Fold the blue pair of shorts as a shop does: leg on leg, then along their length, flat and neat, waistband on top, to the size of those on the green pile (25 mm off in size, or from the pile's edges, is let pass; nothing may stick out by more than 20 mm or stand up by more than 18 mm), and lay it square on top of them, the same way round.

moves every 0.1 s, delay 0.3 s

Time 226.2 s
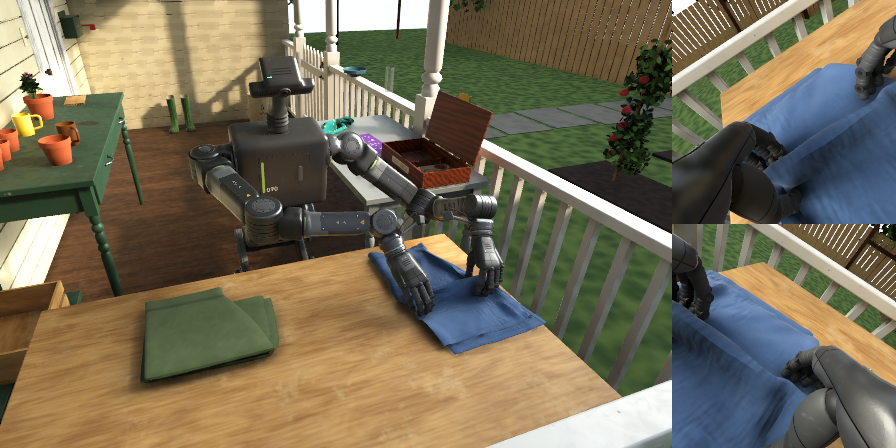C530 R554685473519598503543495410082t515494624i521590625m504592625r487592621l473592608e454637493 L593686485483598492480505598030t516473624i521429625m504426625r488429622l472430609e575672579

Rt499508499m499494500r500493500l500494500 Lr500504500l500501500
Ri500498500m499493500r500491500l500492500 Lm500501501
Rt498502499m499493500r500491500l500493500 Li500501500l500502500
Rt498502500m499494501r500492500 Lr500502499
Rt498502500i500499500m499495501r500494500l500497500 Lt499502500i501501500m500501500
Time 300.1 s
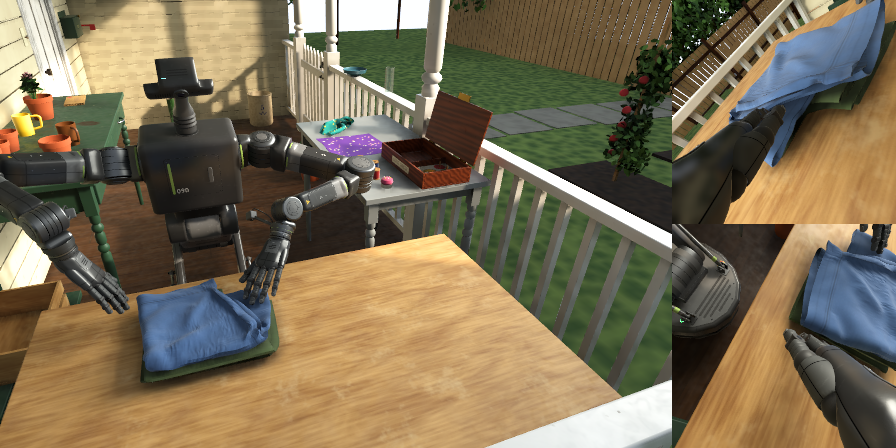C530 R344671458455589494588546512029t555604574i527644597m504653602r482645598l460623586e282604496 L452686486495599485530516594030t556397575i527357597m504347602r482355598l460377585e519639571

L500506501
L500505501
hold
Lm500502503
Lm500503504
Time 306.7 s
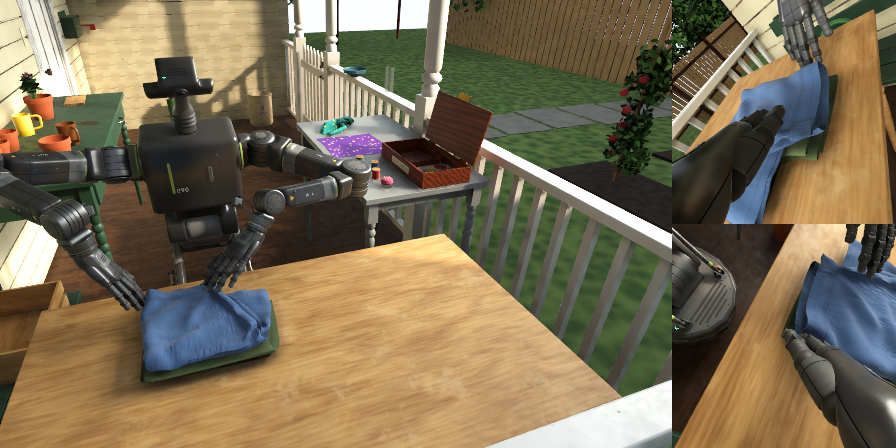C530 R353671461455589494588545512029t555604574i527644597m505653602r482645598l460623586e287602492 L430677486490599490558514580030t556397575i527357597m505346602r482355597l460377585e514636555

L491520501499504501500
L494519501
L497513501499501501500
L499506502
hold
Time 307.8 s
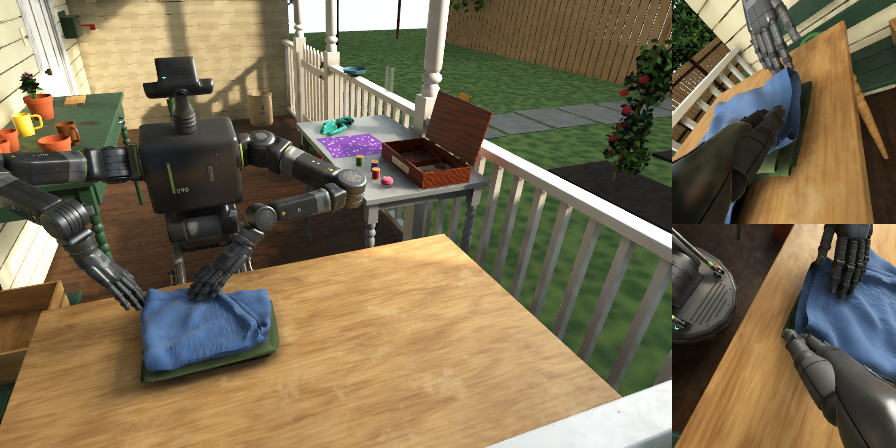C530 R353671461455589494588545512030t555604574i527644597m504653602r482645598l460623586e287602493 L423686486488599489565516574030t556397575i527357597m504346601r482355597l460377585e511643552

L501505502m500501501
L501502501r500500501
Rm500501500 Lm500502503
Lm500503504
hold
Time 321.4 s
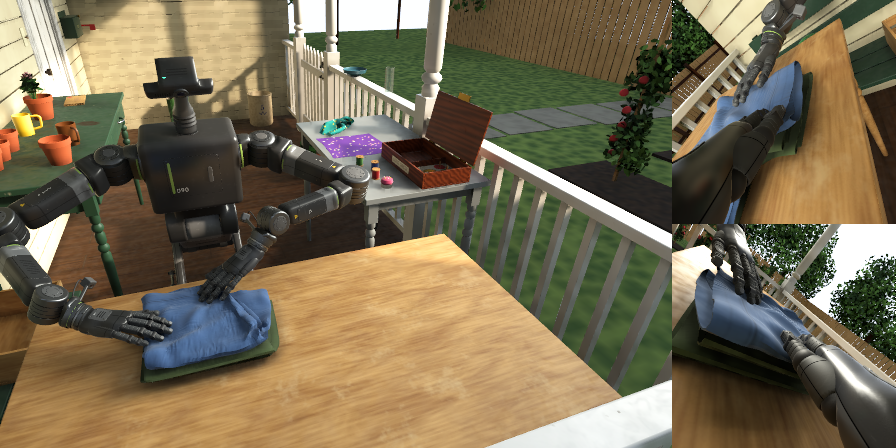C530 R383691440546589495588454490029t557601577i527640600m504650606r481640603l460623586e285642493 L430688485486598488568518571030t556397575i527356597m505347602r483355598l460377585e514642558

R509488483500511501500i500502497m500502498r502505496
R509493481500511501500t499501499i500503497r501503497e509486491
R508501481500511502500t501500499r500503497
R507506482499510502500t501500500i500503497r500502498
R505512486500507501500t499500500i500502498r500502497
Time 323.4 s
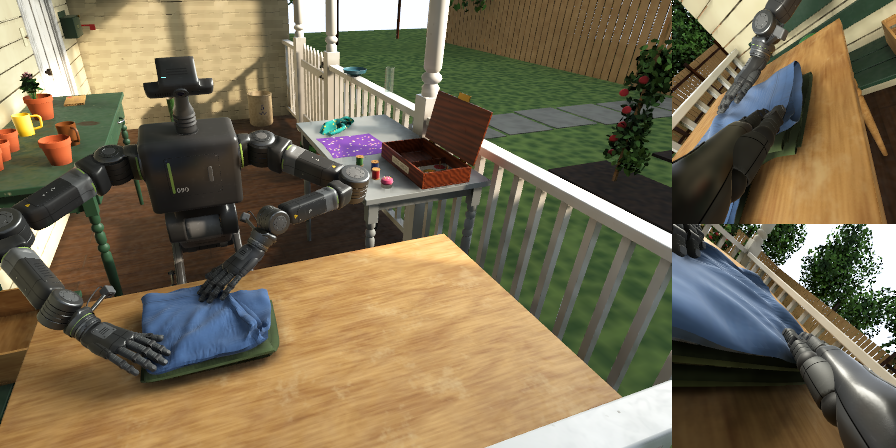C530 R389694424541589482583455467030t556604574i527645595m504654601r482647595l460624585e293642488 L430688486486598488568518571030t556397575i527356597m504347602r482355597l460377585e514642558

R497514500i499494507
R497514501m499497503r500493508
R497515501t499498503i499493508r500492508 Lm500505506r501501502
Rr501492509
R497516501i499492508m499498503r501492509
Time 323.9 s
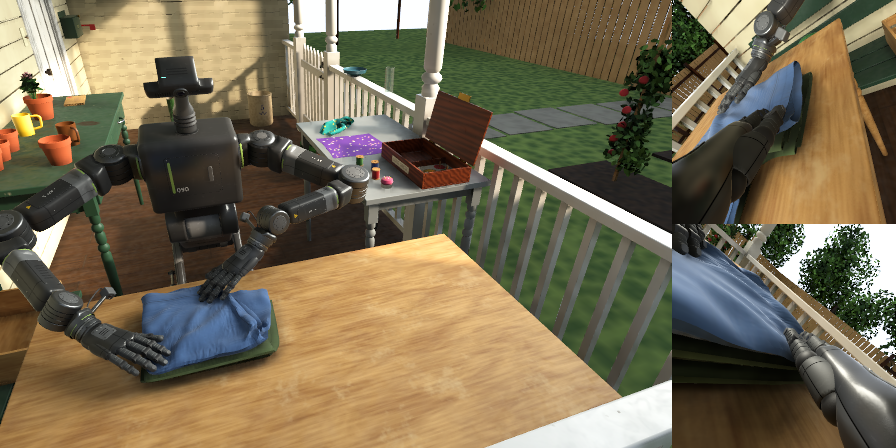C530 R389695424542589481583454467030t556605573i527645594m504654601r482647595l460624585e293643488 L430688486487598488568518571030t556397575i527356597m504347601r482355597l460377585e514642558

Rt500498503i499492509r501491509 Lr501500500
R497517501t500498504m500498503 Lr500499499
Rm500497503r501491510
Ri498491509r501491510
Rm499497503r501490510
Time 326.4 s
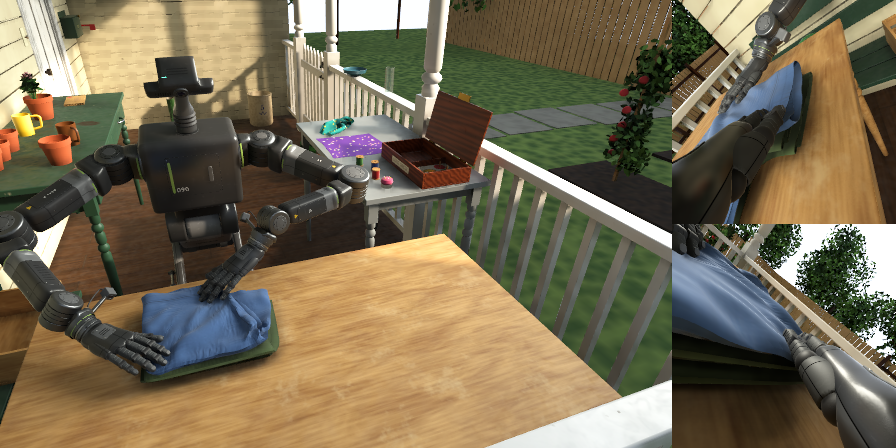C530 R389695424543588480582453467030t556604575i527644596m504653602r482645597l460624585e292644488 L430688486486598488568518571030t556397575i526356596m504347602r482356598l460377585e514642558

Rm500500499 Lr500500501
hold
Ri498490510
Rm500500499r500491510 Lr499500500
Rm500500498 Lr500499499
Rt500499502m500500498r499491510
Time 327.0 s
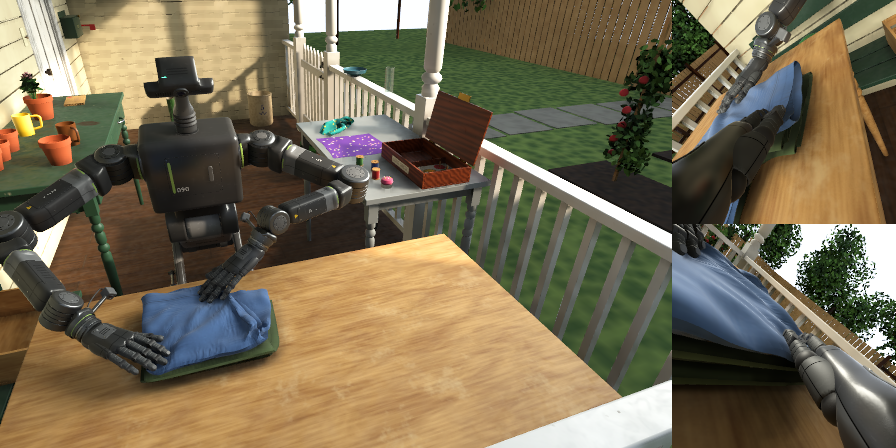C530 R389694424543588480582453467030t555604575i526643597m504654601r484644598l460624585e292644488 L430688486486598488568518571030t556397575i526356596m504347602r482355597l460377585e514642558

Rm501500497r498490510 Lr500499499
Rm501501496r498491509
Rt501498503i499490510m501501495r497492508
Rm500500501r497490509 L501503499r500501499
Rm500498503 L501499499r500501499
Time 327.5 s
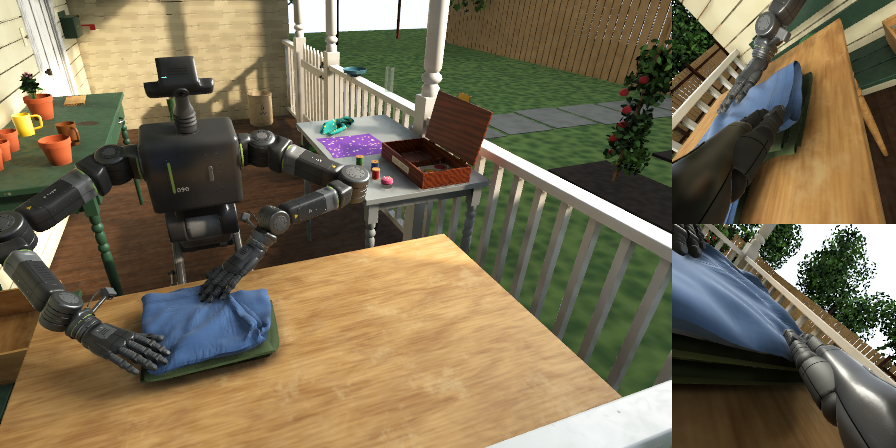C530 R389695424543588481582453467029t555604574i526643597m504654600r485645597l460624585e292644488 L430688486486598488568518571030t556397575i526356596m504347602r482353596l460377585e514642558

Rt502498502m500496506r498489510 L500493499502499499500r499501499
Rm500499502 L499486499502498498500r499500498
Rt501497503i499489511m500499502r501494506 L497480500501498498500m500504504r500499497
Rt501497503m500500501r501495505 L496478501502496498500m500501501
Rt500497503r501496504 L496480502504494497500m500496496r500498497
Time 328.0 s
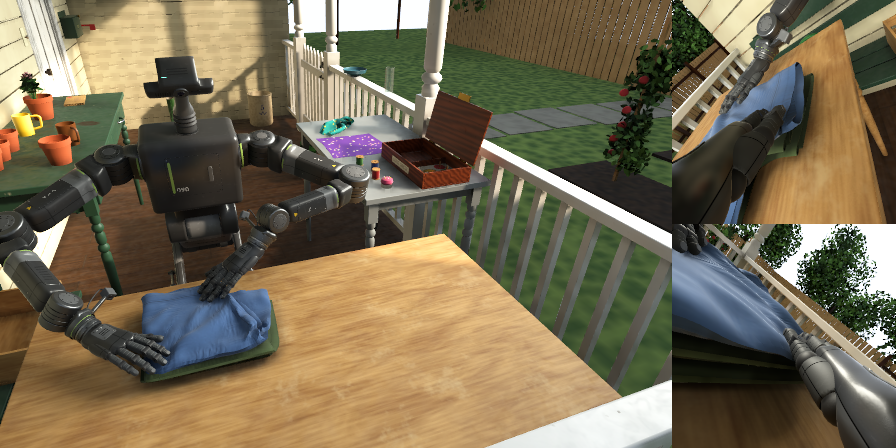C530 R389695424543588481582453467030t556604574i527644596m505653601r481641601l460624585e292644488 L430685486487599489567517572028t556397575i526356597m504351606r482357600l460377585e514640557

Ri498489512 L494482504506492496500m500495494
Rt500498504m499499502r501497503 L491484508507491496500m500495495
Rt501498504i498488512r501498503 L489486512508490496500
Ri498489511m499498502r501498502 L487487515509490496500m500499499r500497497
Rt500498504m499499501r501498502 L485488518509490496500
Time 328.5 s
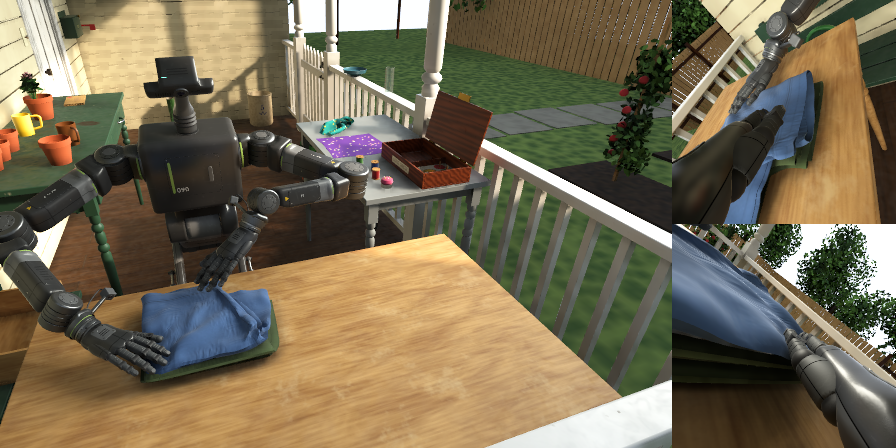C530 R389695424543588481582453467031t555604574i527645596m505655601r482642601l460624585e292644488 L428675489494600495560508580030t556397575i526356597m504348603r482358601l460377585e512635551

Ri497488512m499498501r501499501 L484489520509490496500r500497496e488484478
Ri497487512m499497503 L483490521509490496500r500498497
Rr502499501 L483490521509490496500r500499499
Rr502500500 L483492521509490496500r500501500
L483493521508490496500
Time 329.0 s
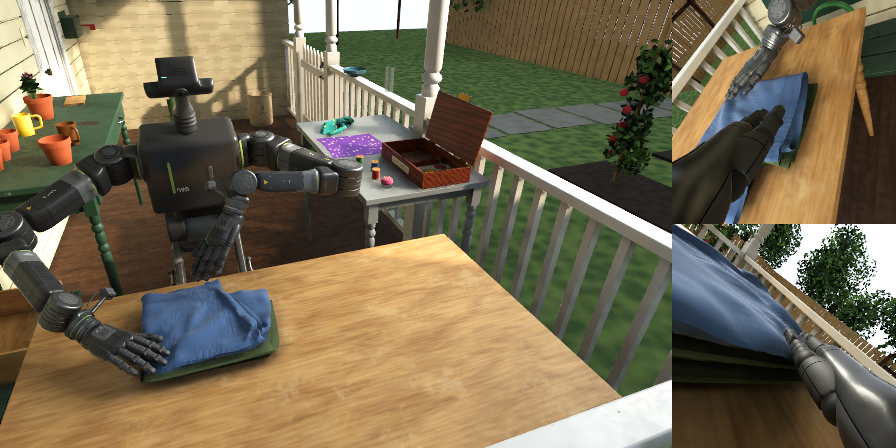C530 R389695424543588482582453466030t556604574i527644596m504654601r481643600l460624585e292644488 L421669499501600510544491589030t556397575i526356597m504347602r482355597l460377585e506628541

Ri497487513r502500500 L484494519508490496500
R497516501i497486513r502500500 L486495518509490496500
L489497514509490496500
Rt500497504m499497503 L490499511509490496500
Ri497486513r502500500 L491504508510490497500
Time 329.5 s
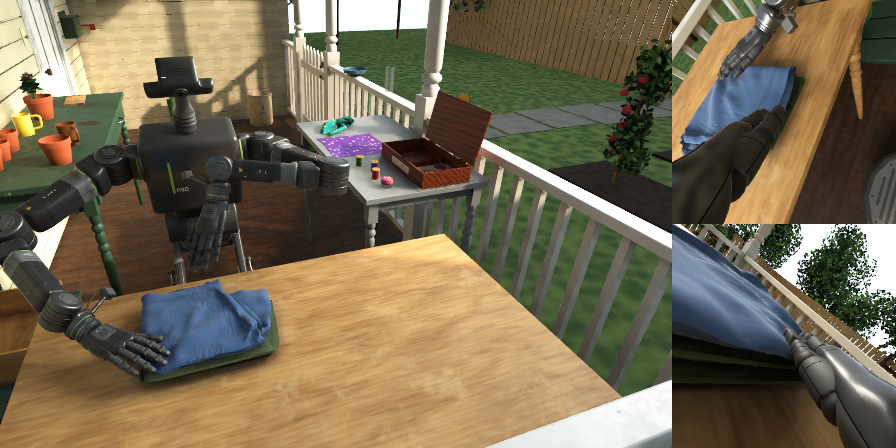C530 R389695424543588482582453466030t556604574i527644596m504654601r482644598l460624585e293644488 L413666511505597525525475593030t556397575i526356597m504347602r482356597l460377585e495622529

L490510505510490498500
L490516502510490499500
Ri497486514 L490518500509491500500
L492516499507493500500
Ri497485514m499498503 L495512499505495500500
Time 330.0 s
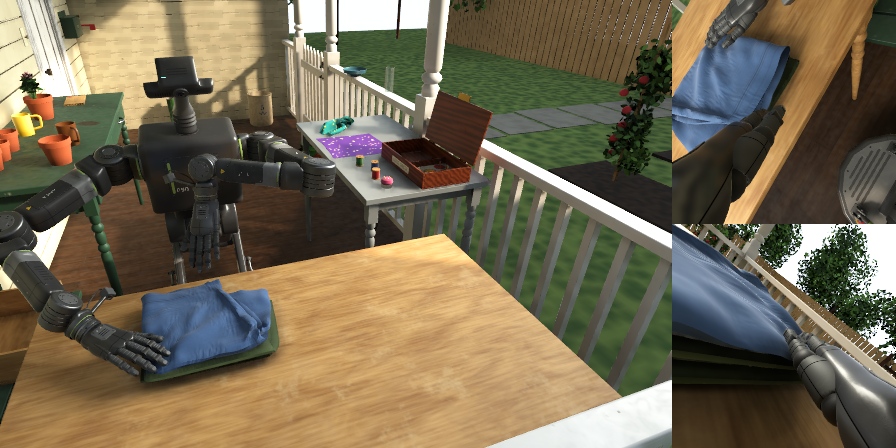C530 R389695424543588482582453467030t555604574i527644596m504653602r483645597l460624585e293644488 L407669516504591542507458591030t556397575i526356597m504347602r482356597l460377585e486622522

Rr500500501 L498507499
hold
Rr500499501
Rr500500499
Rt501498503r500500499
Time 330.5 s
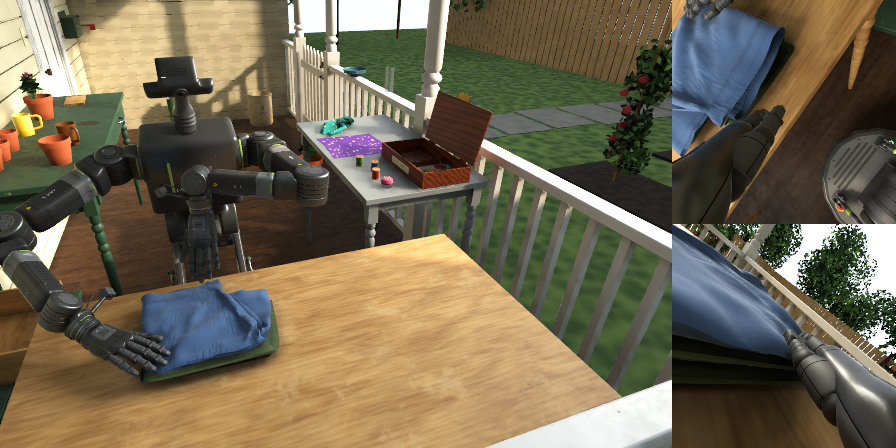C530 R389695424543588482582453467030t555604575i527644597m504654602r483646597l460624585e293644488 L405674516501587549500451587030t556397575i526356597m504347602r482356597l460377585e483626520

Rm500497503r500499501
hold
L501500498
Ri497485514
Rm500498503
Rt500498502 L500500500
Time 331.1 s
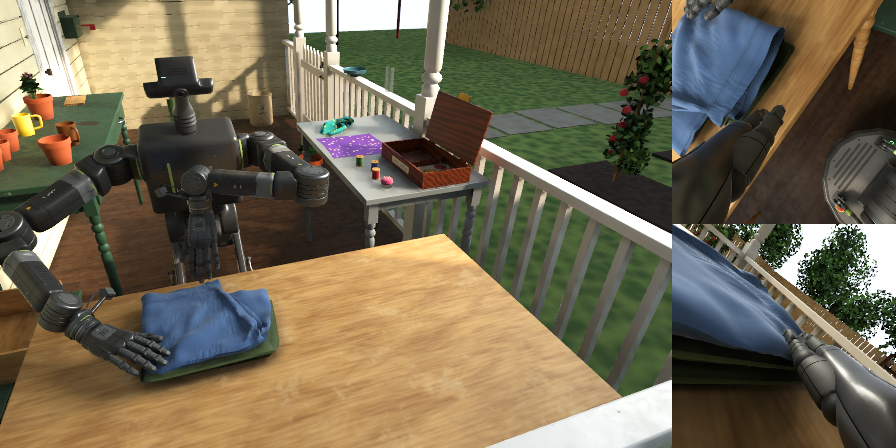C530 R389695424543588482582453467030t555604575i527644597m504653602r483645597l460624585e293644488 L405674516501587548500452587030t556397575i526356597m504347602r482356597l460377585e483626520

Rt499498502r500499501
hold
Rt497499503 L500500499
Rt497500503i497484514 L500499498500499500500
Rm500497503r499500501 L499499496501498500500
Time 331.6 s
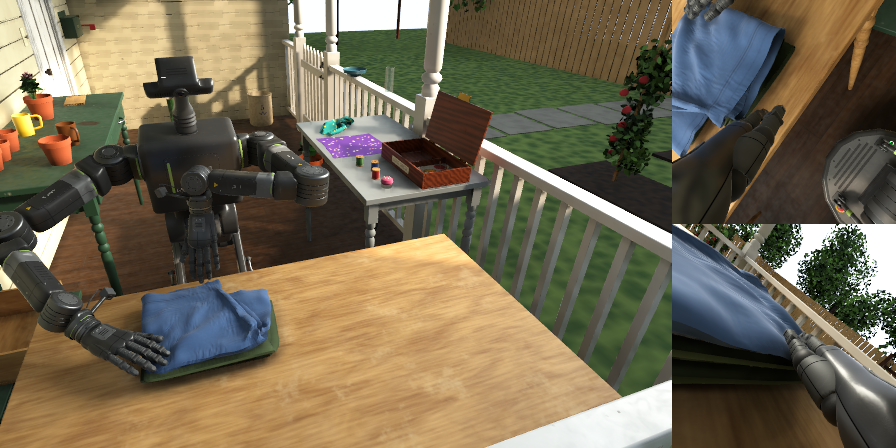C530 R389695424543588482582453467030t555604574i527644596m504654602r483645597l460624585e293644488 L405674516501588548500452588030t556397575i526356597m504347602r482356597l460377585e483626520

Ri497484514 L499498494501497500500
Rt497499503m500496503 L499498494501497501500
Rm501497503r500500499 L500498494501497501500
L501498494501497501500
L501499494501497500500e501496500
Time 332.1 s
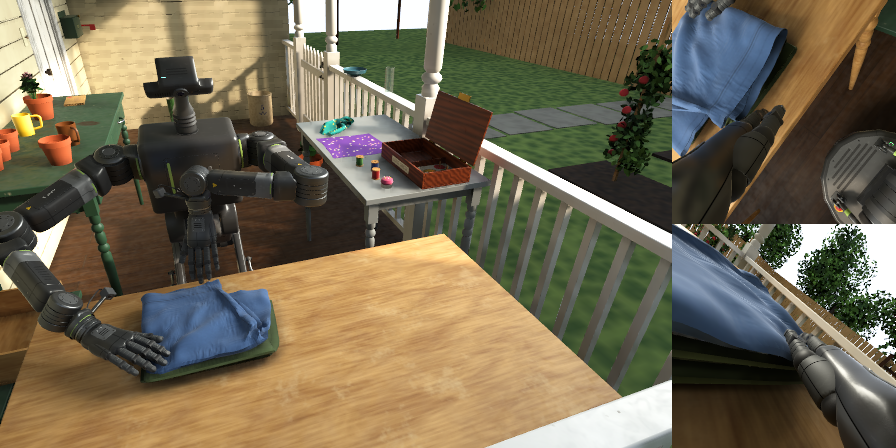C530 R389695424543588482582453467029t554604574i526644596m504653602r482646597l460624585e293644488 L404673514500587549497451587030t556397575i526356597m504347602r482356597l460377585e483625520

L502499494501497500500
Rr501501498 L503499494501497500500
L503499494
Rr501501497 L503499494500498500500
Ri498484515r501501497 L503500493500498500500
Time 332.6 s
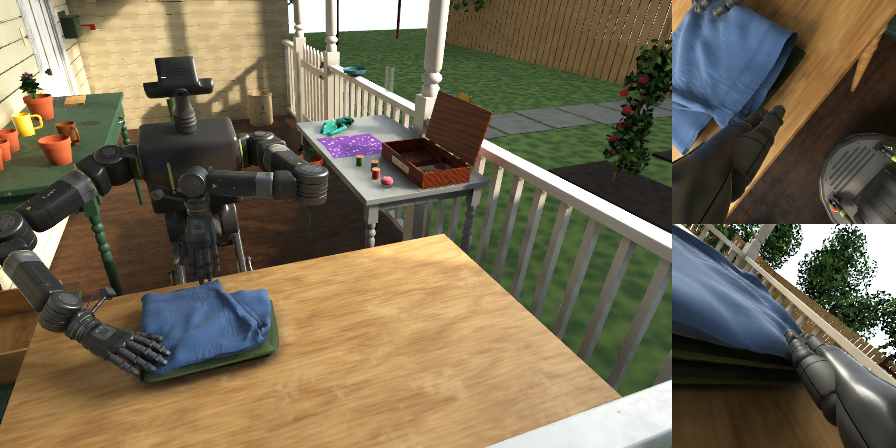C530 R389695424543588482582453467029t554604574i526644596m504653602r482645598l460624585e293644488 L404673512496586551493449586030t556397575i526356597m504347602r482356597l460377585e483624520

Rr501502495 L504500493500497500500
Rr501503494 L504500494501498500500
Rr500503493 L504499496501498500500
Rm501498503r500500499 L503500497
Rr500498503
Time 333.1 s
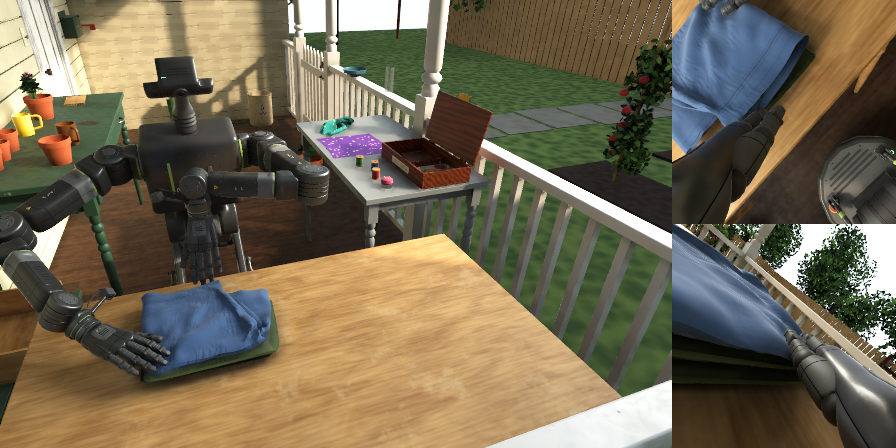C530 R389695424543588482582453467029t554604574i527644596m504653602r483646596l460624585e292644488 L406673509494586551490449585030t556397575i526356597m505347602r482356597l460377585e484624520

hold
Ri498483515r500498504 Lm499499498
Rm501497503r500497505
Rt497500502 L500499500m499498498
Rm501497503 L499495505499501500500m499498498
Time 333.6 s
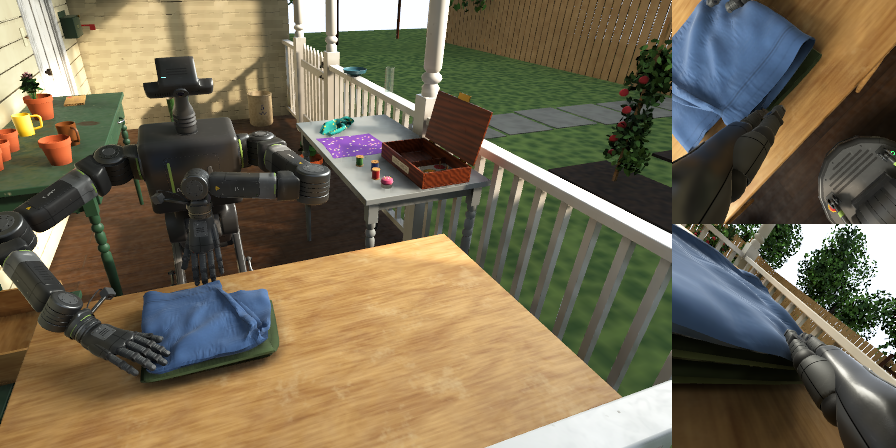C530 R389695424543588482582453467030t554604574i527644597m504654602r483647594l460624585e292644488 L406673508494586551489448585030t556397575i526356597m505348603r482356597l460377585e484625521

Rr500497505 L499492510497503500500
L502490512495505501500
Rr501496505 L506490511493507501500m500500501
R497517501m500498502 L510492507491509501500
L513493504490510500500
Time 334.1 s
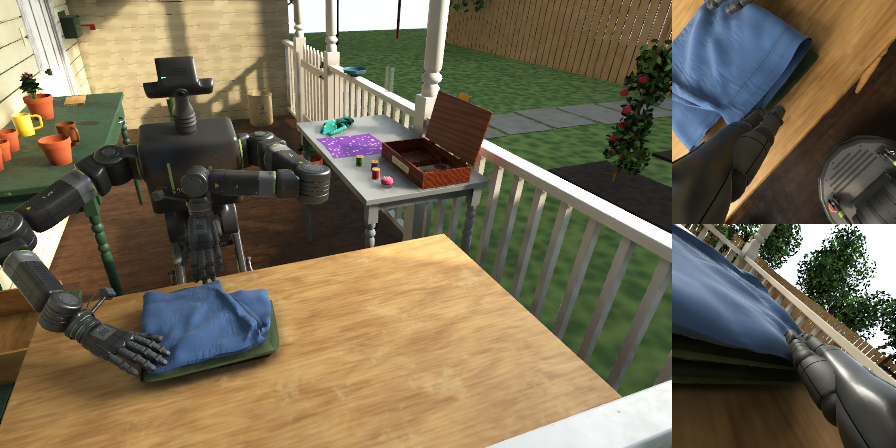C530 R389695424543588481582453467029t554604574i527643597m505653602r482647595l460624585e292644488 L406671511495587549491451587030t556397575i526356597m504346601r482356597l460377585e485623521

Rr501495505 L516494501490511500500m500500499
L517495500491511501500m500499498
Rr502495506 L517496498491511501500
Rr502495506 L516496496490511501500m500499498
L515497494490511501500m500499498
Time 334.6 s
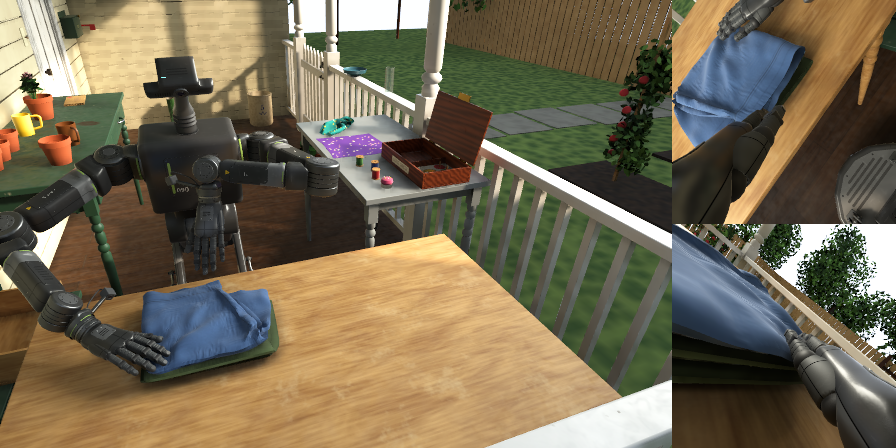C530 R389695424543588481582453467029t554604574i527643597m505653602r481646596l460624585e292645488 L412667513501594534507466594030t556397575i526356597m504347603r482356597l460377585e494621528

Ri497484514m500499501r502494506 L514498492490510501500m500498497
L512499490490510502500
Rr503494506 L511500489490510503500m500497496
L511502487490510504500
Rm499499501 L511504485491510505500
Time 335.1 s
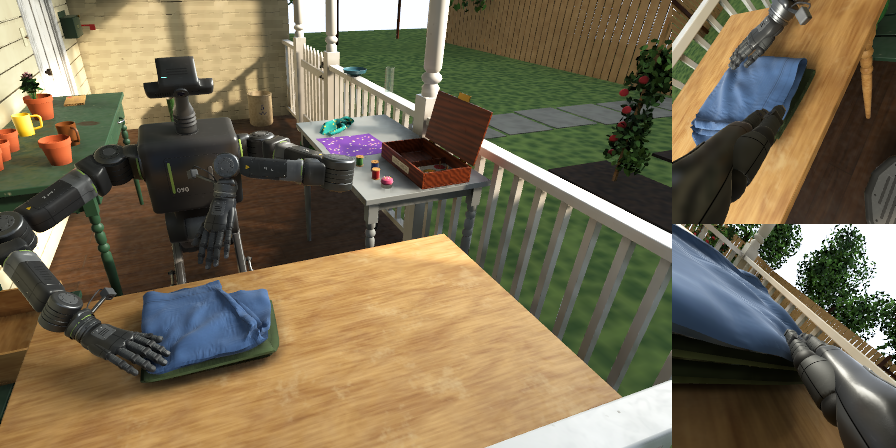C530 R389695424543588481582453467029t554604574i527643597m505653602r481646597l460624585e292645488 L420665510503599516526484595029t556397575i526356597m504349606r482356597l460377585e504623538

Rr503494507 L511505483491510505500
L511507482490509506500
L512508480490509506500
Ri497485513m500500501r503493507 L512510480490510506500e511510527
L513511478490510506500
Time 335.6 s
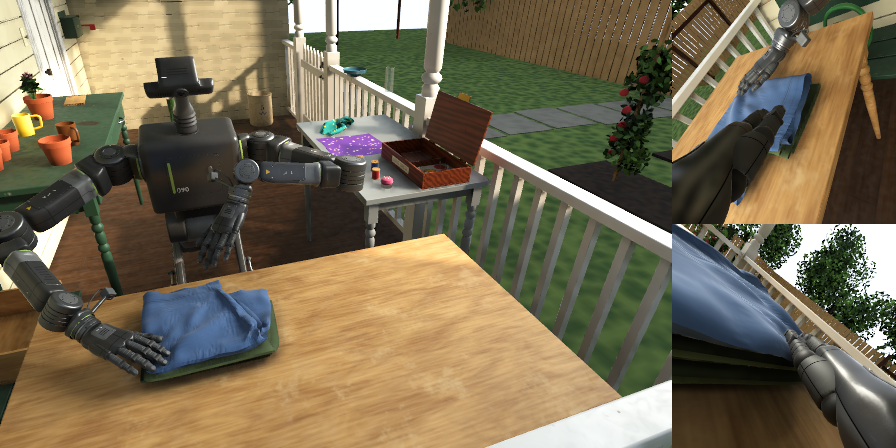C530 R389695424543588481582453467028t554604574i527643597m504653602r482646596l460624585e292645488 L425667502496600499544502590029t556397575i526356597m504349606r482356597l460377585e513630551

L513512478491509505500
Rm500499501r502493508 L513513477491509505500
Rm500500499 L512514477490510506500
Rm500499500 L512515478490510506500
Rm500499501 L512516477490510506500
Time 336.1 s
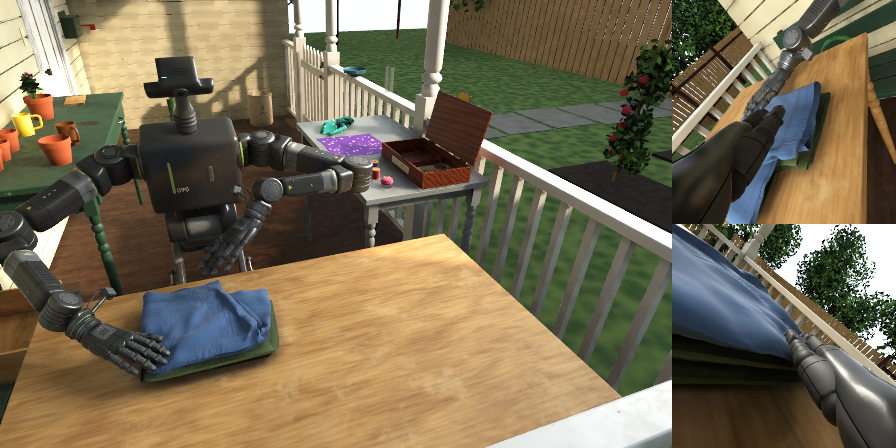C530 R389695424543588481582453467029t553604574i526643597m504654602r483645597l460624585e292645488 L431672491485597484557522579029t556397575i526356597m504349606r482356597l460377585e517636563

Rm500499501 L511519476491509506500
Ri498486513r502492508 L511523476492508506500
L507526484495505505500e494524500
L503527492497502503500e494525502
Rr501492509 L500523498
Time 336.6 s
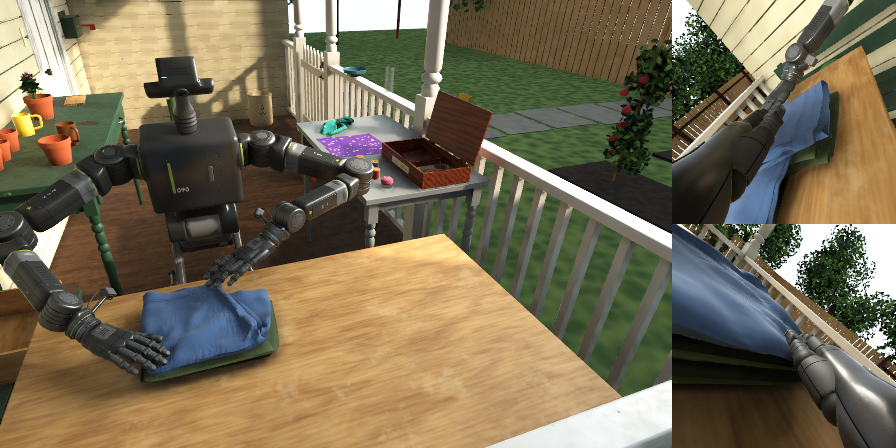C530 R389695424543588481582453467029t553604574i526643597m504653602r483646597l460624585e292645488 L436681479470591472566541563029t556397575i526356597m504349606r482356597l460377585e517641565

Rm500501500 L499516499
Rr501491509 L499508499
hold
Rm500499501 L500501499
Rm500498502r502496504
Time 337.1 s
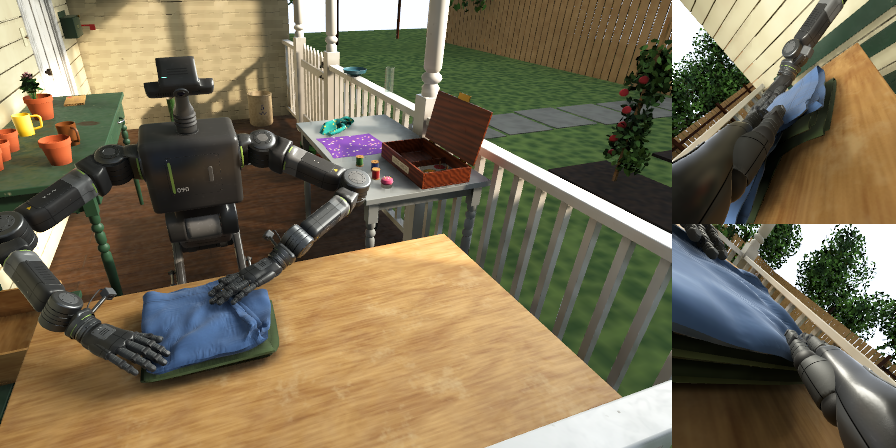C530 R389695424543588481582453467029t554604574i527643597m504654601r482646597l460624585e292645488 L437692476465589469566546559029t556397575i526356597m504349606r482356597l460377585e515649565

Rr502497503
Rm500498501
Ri498485514r502498502
hold
Rm500499501r502499501 L499500499
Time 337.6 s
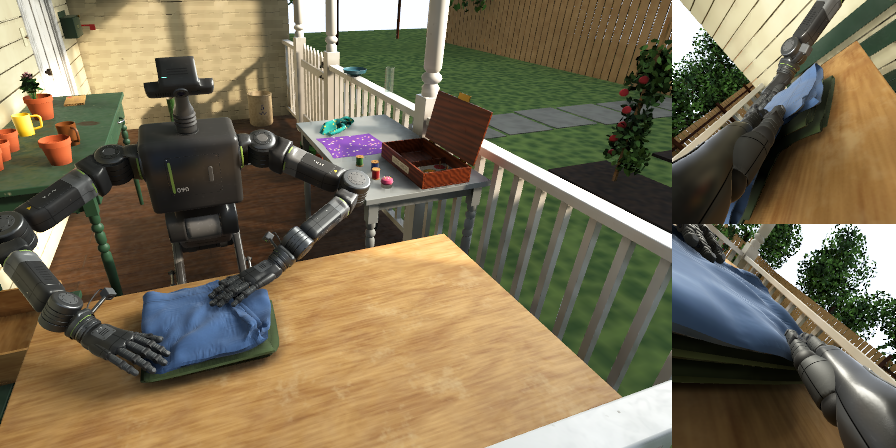C530 R389695424543588481582453467029t554605574i527644596m504654601r482641601l460624585e292644488 L437692476466589469566546559029t556397575i526356597m504349606r482356597l460377585e515649565

Rm500499502r502500501
Rr502500500
Rr502500500
Rt497499503i498484515
Rr501500500 L500502499
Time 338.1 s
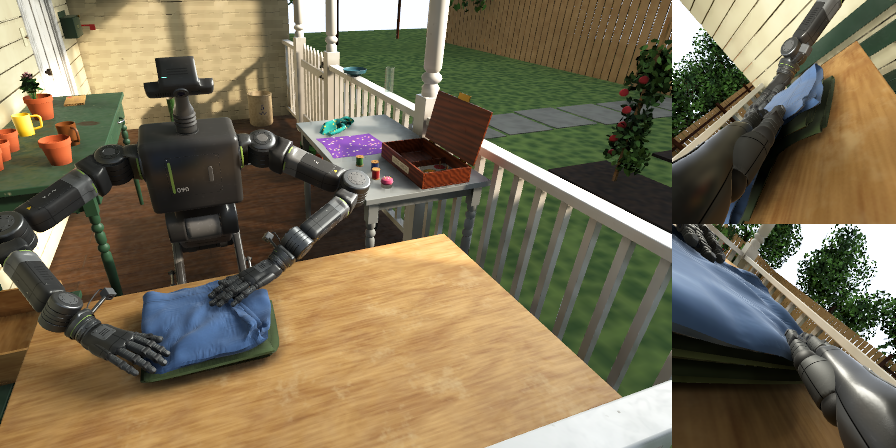C530 R389695424543588481582453467029t554605574i527644596m504654601r483643600l460624585e292644488 L437692476466589469566546559029t556397575i526356597m504349606r482356597l460377585e515649565

Rm500498503r501500500 L500505499
L500507500
Rr501500500 L500507500m501496495
Ri498483515 L500506499m501496495
L500506499m501497496
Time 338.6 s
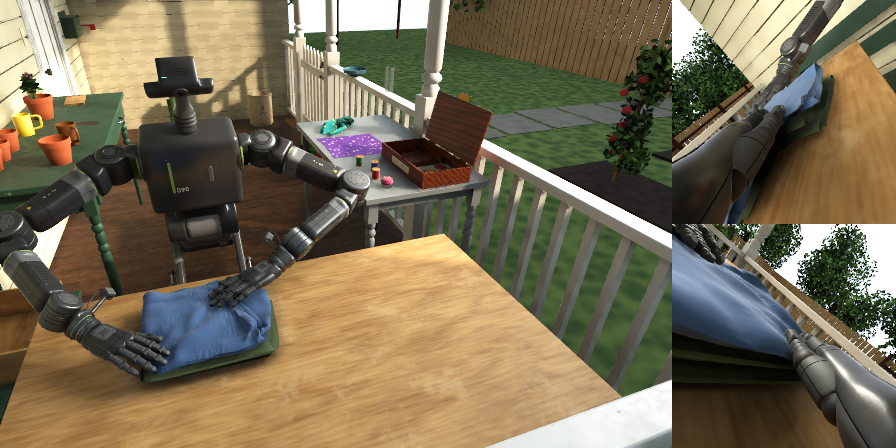C530 R389695424543588482582453467029t553605574i527644596m504654601r483644599l460624585e292644488 L437693476466589469566546559029t556397575i526356597m504349605r482356597l460377585e515649565

Rr500500499 L500506499m501497495r500500501
L500507499i501501501m501497495
Rm500497502 L500507499m501498495
L500508500m501498495r500502502
Rm501497502r500500501 L500508500m501498494r500502503
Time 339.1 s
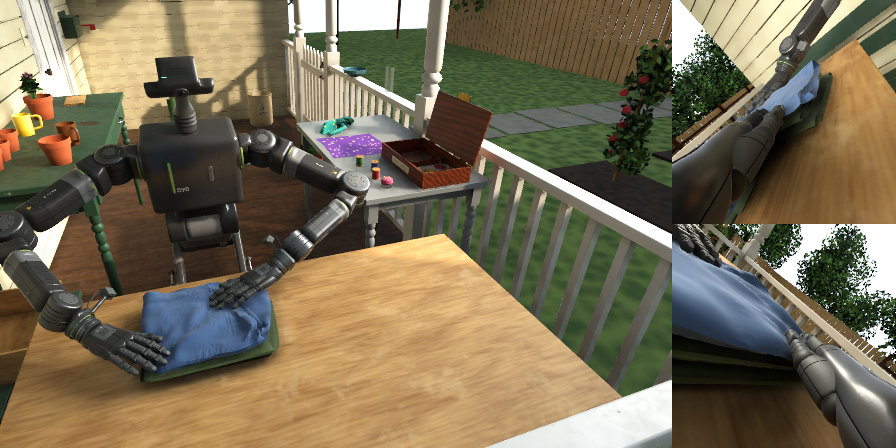C530 R389695424543588481582453467029t553604574i526644597m504654601r483645597l460624585e292644488 L437695476465588468566547559031t556397575i526356596m504345601r482354596l460377585e514651566

Ri499483515 L500509500m501497493
Rr500499502 L500509499i500503503r501503504l501502503
Rm500498503 L500509499i500503504m500501501r501503503
Rr500499501 L500509500i500504505m499504508l501504504
Rr500499501 L500510500t500499500m499505508r500505506l500503503
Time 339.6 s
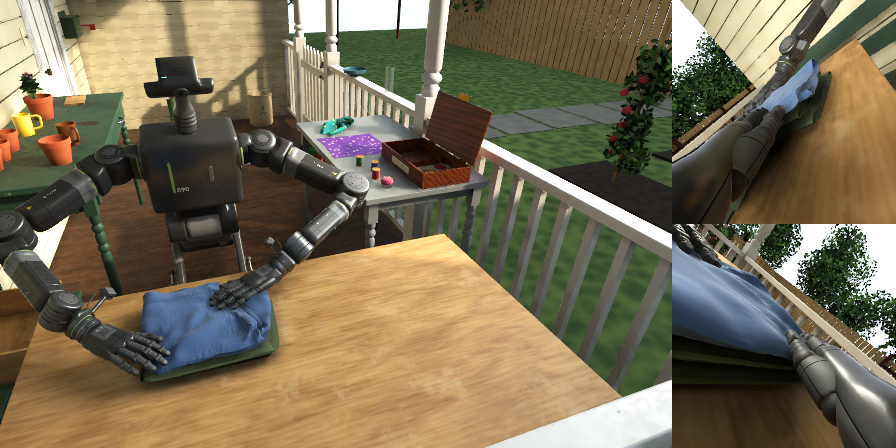C530 R389695424543588482582453467029t553604574i526644596m505653601r483645597l460624585e293644488 L437696476465588467565548559033t556396574i527355594m505342594r482352595l460375583e514652566

Li500505506m499503505r500506507l500504504
L500510500504501498500m500504505l500504505
Li500506506m500504505r501506507l500505505
Ri499483516 Li500506506m500504505r501506507
Li500506506m500505505r501507507l501505505
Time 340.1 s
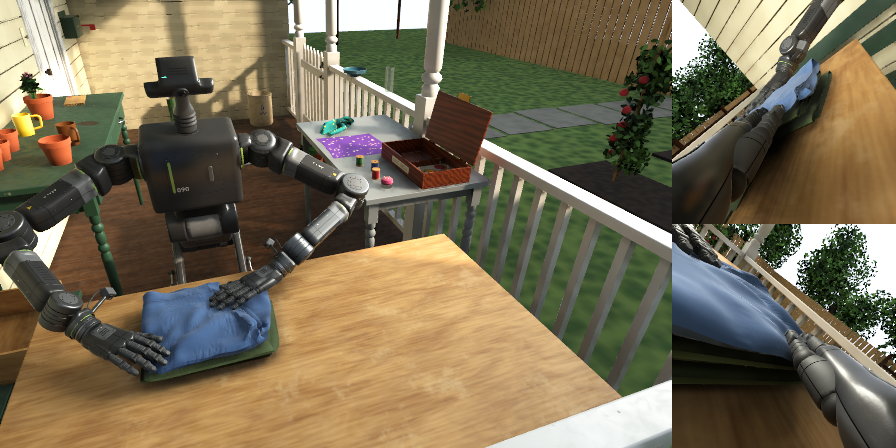C530 R389695424543588481582453467029t553604574i526644596m504653602r482645597l460624585e293644488 L437696475464587466565549558031t556396574i527355595m504344598r482353595l460376583e514653567

L501507501i500505506m500505505
L501501501i500505506m500505505
Ri500482516 L501492500506501497500i500505506m500504505r501506506
L502483500507501497500
L503479498505500497500i501502503r501503504
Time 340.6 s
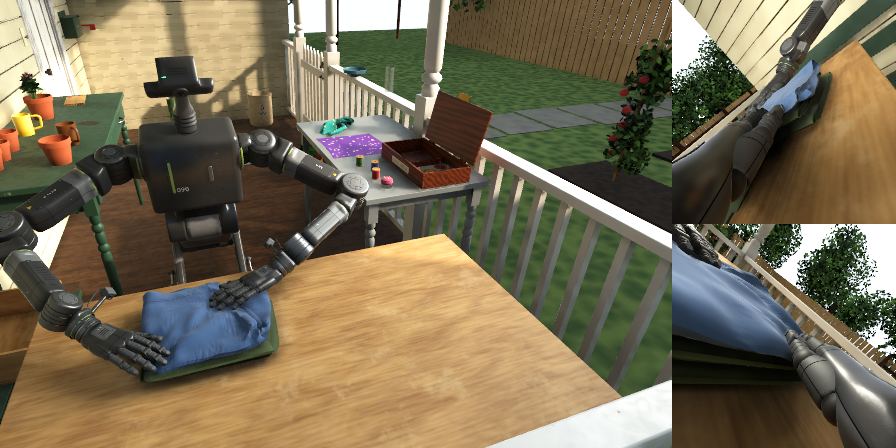C530 R389695424543588481582453467029t553604574i526644597m504653602r482645597l460624585e292644488 L436695475464587466565549558029t556396574i526357597m504346601r482355597l460378585e514652566

Ri499482515 L503481495503499498500i501499499m500499499l500499500
L507486488502498499500i500497496m500497497r500496496l499497498
L513491479501498500500i500497496r500495495l499497497
L518495472500497501500
L520497469499497501500i500496495e495502487
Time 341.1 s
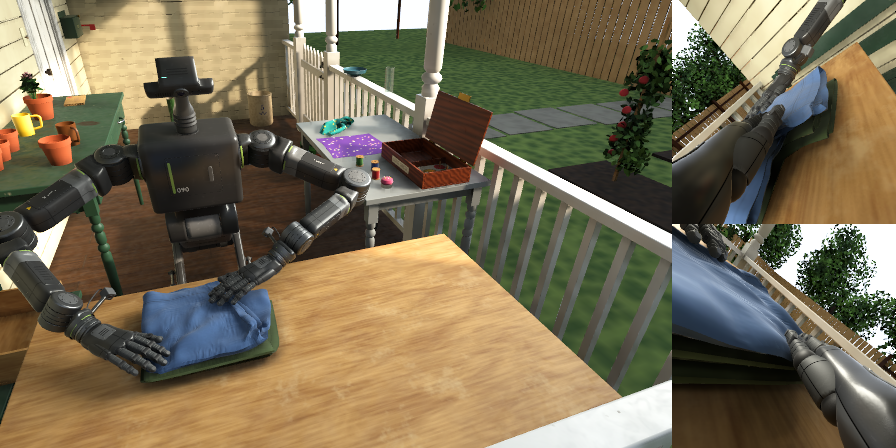C530 R389695424543588481582453467029t553604574i527643597m505653602r482645597l460624585e292645488 L438687475468590472567543561026t556396574i527360602m504349605r483360603l461380588e515646564

L521500469499497500500
L522502468500497500500
L521504471500496500500
L517505476500496500500r500500499
Ri499483515 L511510484500497499500
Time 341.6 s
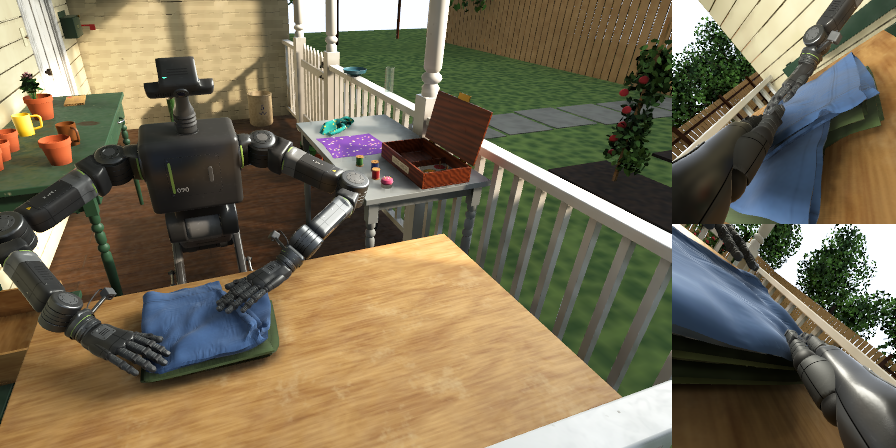C530 R389695424543588481582453467029t553604574i527643597m505653602r482645597l460624585e292645488 L447685460468590470563544564028t556396574i526359601m504347602r483355598l460378586e512648557

Rm499498502 L505517493
Rr499500501 L501521499
L501520500i500501500
L500514500i500497496
Rm499499502r500499500 Li500500499
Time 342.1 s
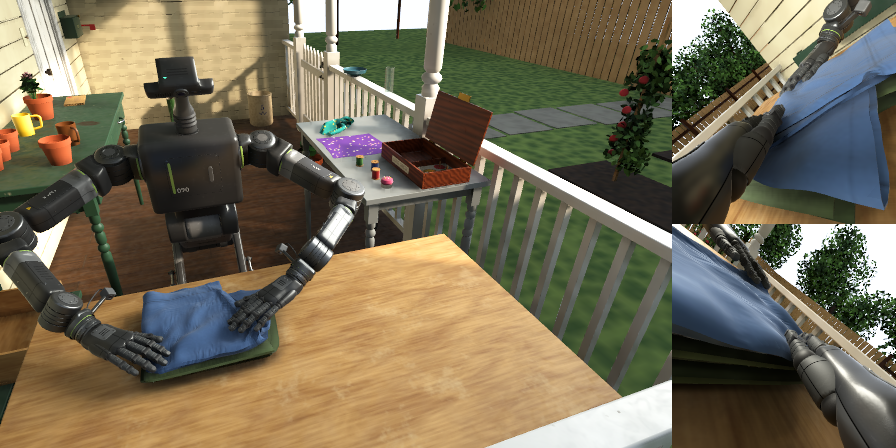C530 R389695424543588481582453467029t553604574i527643597m505653602r482645597l460624585e292645488 L453691452470590469561543567028t556396574i526359601m504347602r483355597l460378585e508652554

Rr500500499 L500507500i500500499r499500501
Rr501499500 Li500500499l501500500
Li500500498r499501502
L500506500t500500501i500500498r500502502
Rm500497503 L500508500i500500497m500502501
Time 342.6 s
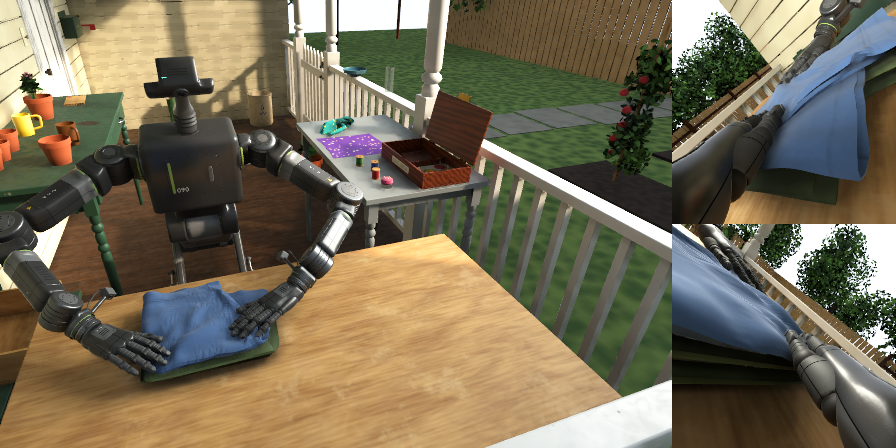C530 R389695424543588481582453467029t553604574i527643597m504654601r482645597l460624585e292645488 L453694452469589467560545566029t556396574i527357598m504346601r483354596l460377585e508655554

Rr500500501 L500510500i500500496
L500510500i500499495m501502502l500501501
Ri499483516 L500510500t500501501i500500498r499503503
L500511500t500501502i501496495m500504505l500501502
Rr501499501 L500511501i500500502r499504504
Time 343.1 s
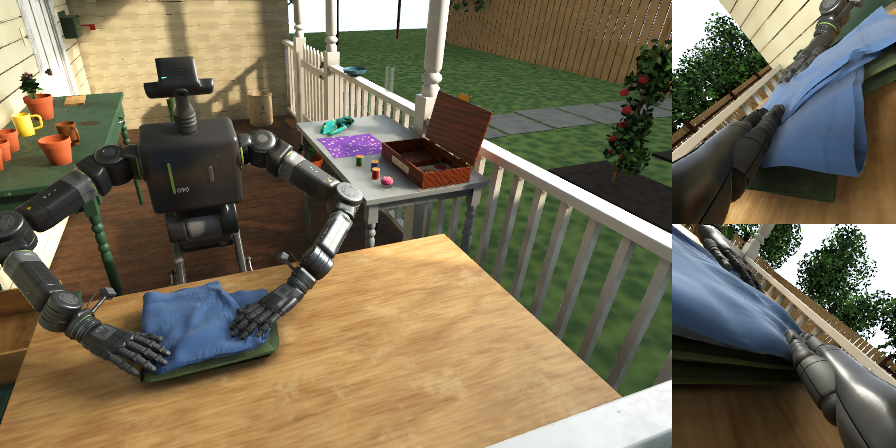C530 R389695424543588482582453467029t553604574i527643597m504653602r482645597l460624585e292644488 L453695452469589467560545566030t556396574i527356593m504345599r483354596l460376584e507656554

L500512501i500502504m500505506
Rr501499501 Lt500502503i499504507r499504505l501501501
L500513501i500501503m500505507r499505505
Lt500502504i500503504m500506507r499505506
L500514501i499503504
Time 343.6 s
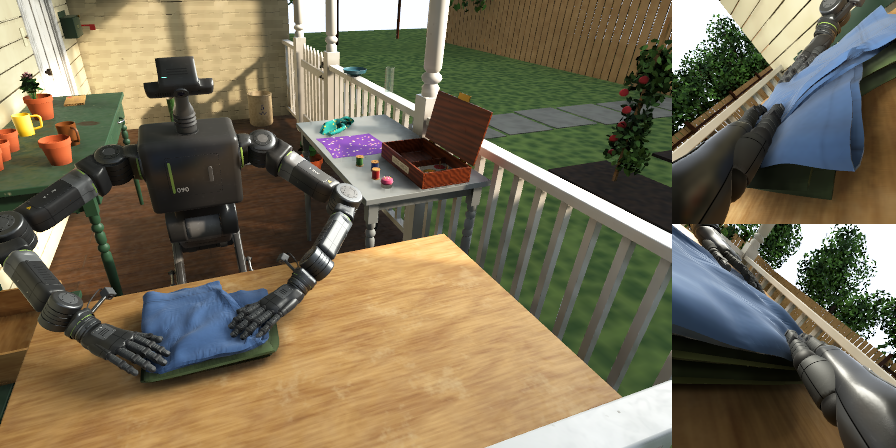C530 R389695424543588481582453466029t553604574i527644597m504653602r482645597l460624585e292644488 L453695452469589466560546566031t556395573i527354592m504345599r482354595l460376584e507656555

Ri500482515 Li499503504
Lt500502503i499503504l501500499
Lm501506506r500505505l501500499
Lt500502503l501500499
Rt498500502 Ll501500498
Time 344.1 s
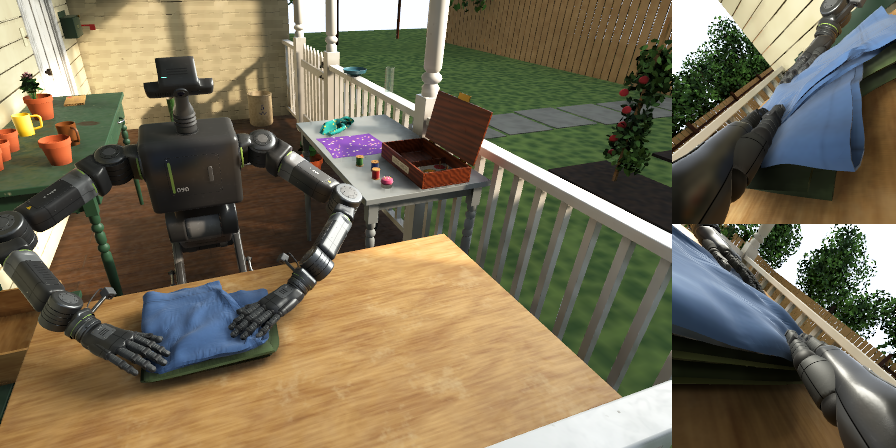C530 R389695424543588481582453466029t553604574i527643597m504653602r482645598l460624585e293644488 L453695451468588466560547565030t556396574i527355596m504346601r482355597l460377586e507657555

Li499503504l500499497
Lr499504505l500498495
Ri499482515 Lt499502503m500506506l500497494
Li500503503l500497493
Rt498499502 Ll499496492
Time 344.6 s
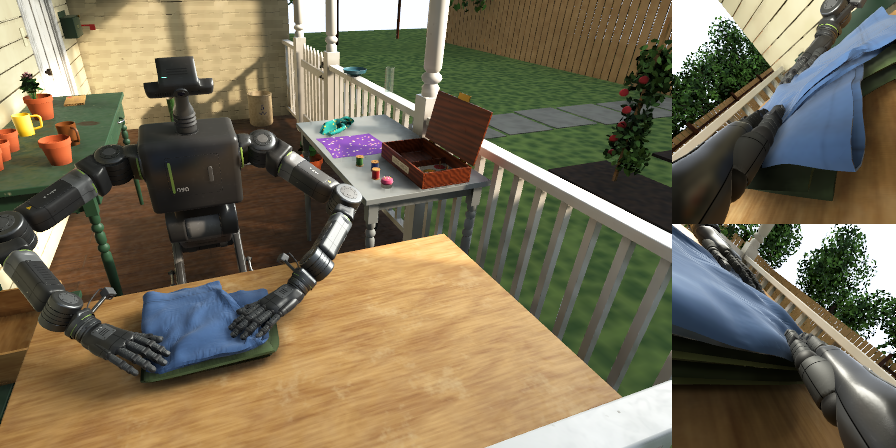C530 R389695424543588481582453466029t554605574i527643597m504653602r482645598l460624585e293644488 L453695451468588466559547565030t556396574i527356596m505346601r482355597l460377585e507657555

Lm500506507
Ri499482516 Li500504504l500501501
Lr500505506l500503506
hold
Lt500502504
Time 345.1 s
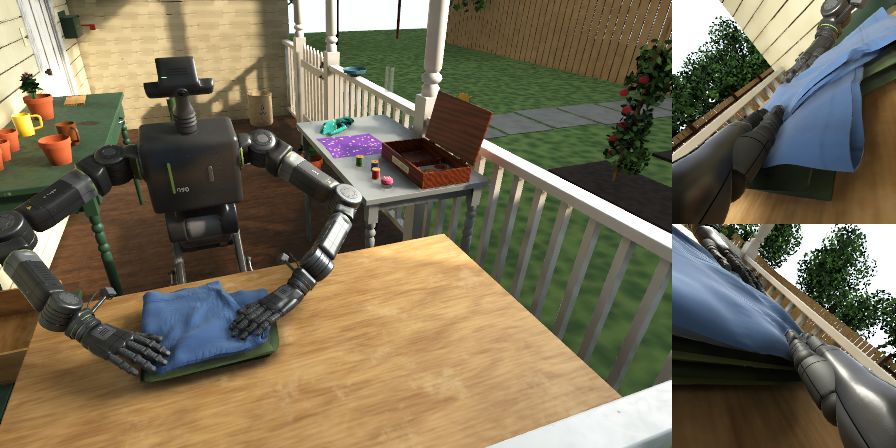C530 R389695424543588481582453466029t553605574i527643596m504653602r482645598l460624585e293644488 L453695451468588466559547565030t555396574i527356596m504346601r482355597l459373577e507657555

Lr500505505l501502503
Li500504505l501502503
Ll501502503
Lt500502503r500505505l501502502
hold
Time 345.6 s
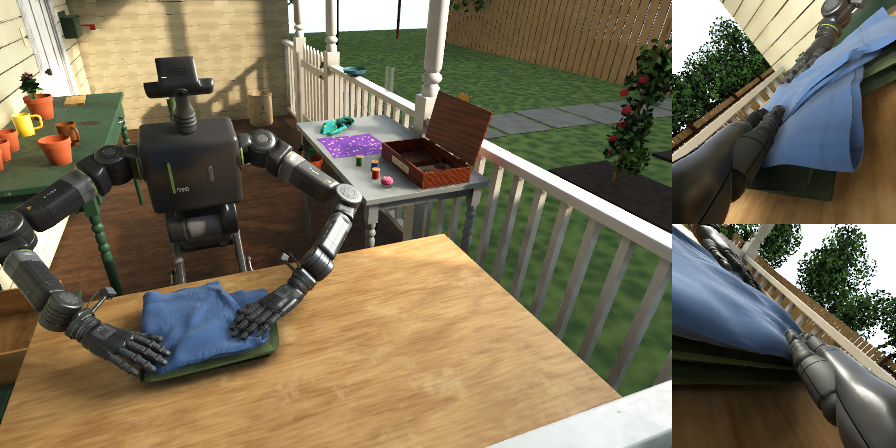C530 R389695424543588481582453466029t553605574i527644596m504653602r482645598l460624585e293644488 L453695451468588465559547565030t555396575i527356596m504346602r482355597l460376584e507657555

R497514500 L501512501
R497509500503499506500m500497503 L501506501r500505505
R497500499503499507500i499482516 L501498501504500496500i500504504m500506507
R496490499503500507500t498500501r501500500 L501488501504499496500t500501502m500506506
R497481500503501507500i499484514 L500478501504498496500
